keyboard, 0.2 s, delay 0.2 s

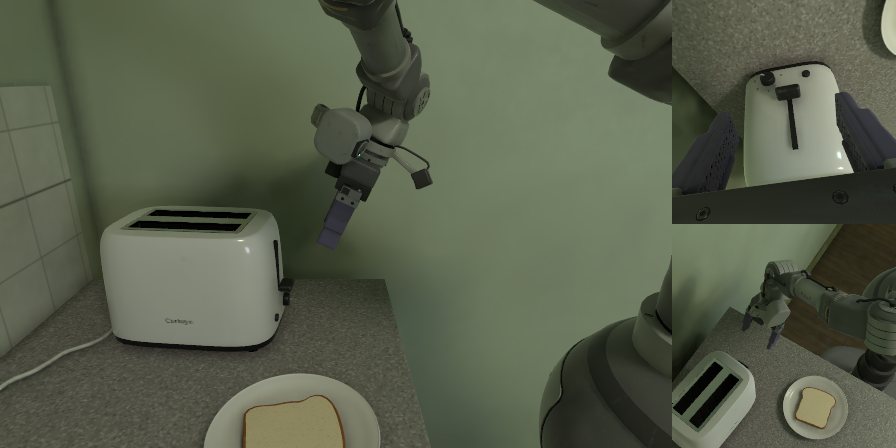R -6 221 603, -41 91 4, -9 0 -100, 80. Camera 406, 0 34 94, 100 0 0

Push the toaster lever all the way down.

> d1 r1
